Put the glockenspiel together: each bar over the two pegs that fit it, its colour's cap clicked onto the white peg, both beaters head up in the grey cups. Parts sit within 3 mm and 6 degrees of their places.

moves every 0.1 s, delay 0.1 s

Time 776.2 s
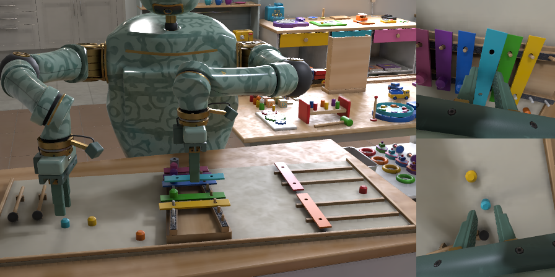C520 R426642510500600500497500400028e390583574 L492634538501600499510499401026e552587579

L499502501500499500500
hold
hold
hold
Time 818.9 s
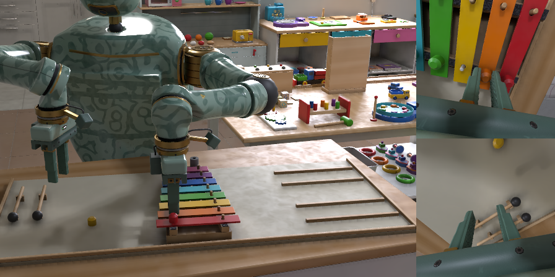C520 R420632529499600500475499403036e366577578 L483639509500600498513498401017e530593564

hold
hold
L500500500500500500500
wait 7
L500500500500500500510
L500500500500500500508
hold
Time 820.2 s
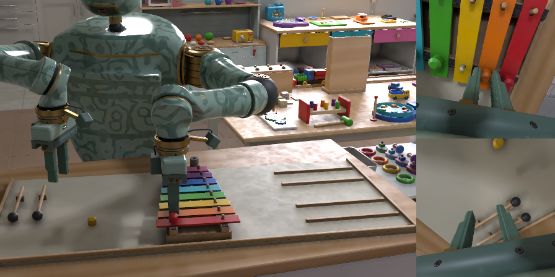C520 R420631529499600499475499403036e366577578 L483639509500600498513498401022e530593564

L500499501
R499499501500501500500 L500498501
R497500500500504501500 L500495501
R493500499501508502495 L499492501
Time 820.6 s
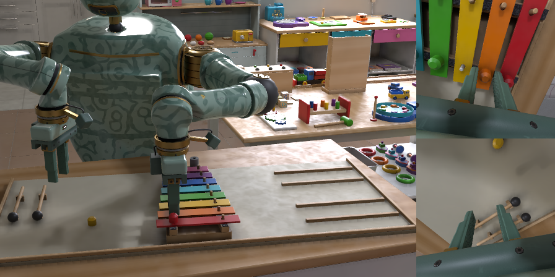C520 R420631529499600500475499403036e366577578 L483638509500600498513498401025e530593564

R488500499502516503500 L492489502501500499500
R484501499502523504496 L484488503
R480502498503526505500 L476489504501500500500
R479503498504528505496 L470492504501500500503
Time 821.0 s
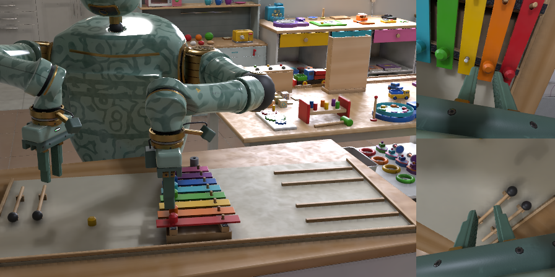C520 R415632528495600502454500411027e365577578 L480634509501600499513499401025e527590563

R480503498504529505500 L464496504500500500500
R480504498505529505500 L461501505
R480505498505529504500 L460505505
R481506498505528504500 L461509505
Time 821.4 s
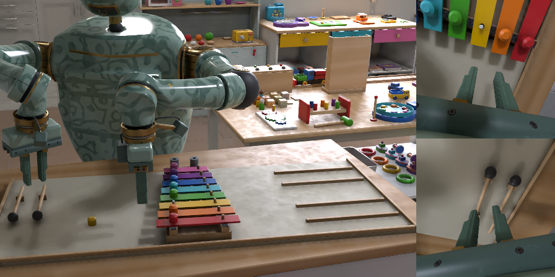C520 R406633527491599512421500439023e366578578 L465633511501600500513500401028e517589560

R482506498505527503500 L462511505
R485505499505524502500 L465511504
R489504500504517501500 L470509504
R494502500502510501500 L474508504499500501500
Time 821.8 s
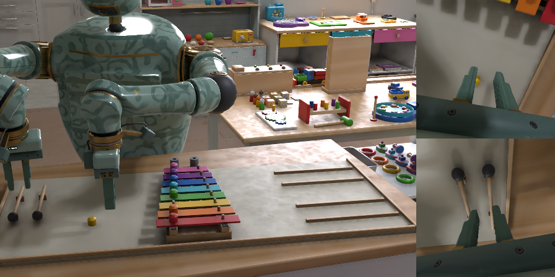C520 R398636526494597522403500475023e366581577 L449637512501600500513500401028e504590557

L482506503
R500500501500501500500 L488504502499500500500
R500500501500500500500 L494502501
hold
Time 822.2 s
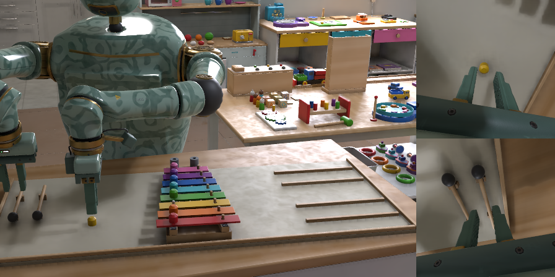C520 R397637526496597525401500485023e366581577 L440640513500600499513499401028e498592557

hold
hold
L501502501
L501506502
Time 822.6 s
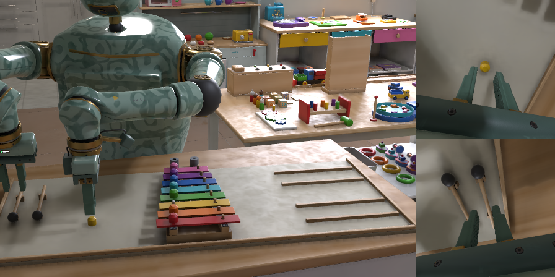C520 R397637526496597525401499484023e366581577 L440641513500600499513499401028e497592557

L501512501
L500516501
L500514501
L500509501
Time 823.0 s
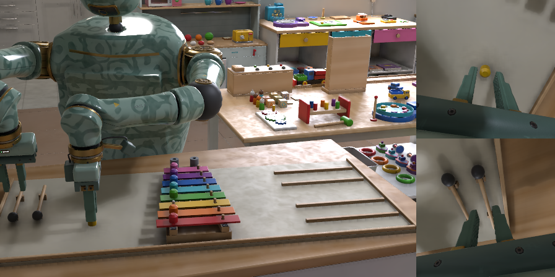C520 R397637526496597525401499484023e366581577 L440646513500600499513499401028e498595557

hold
hold
hold
L500499501500500500472
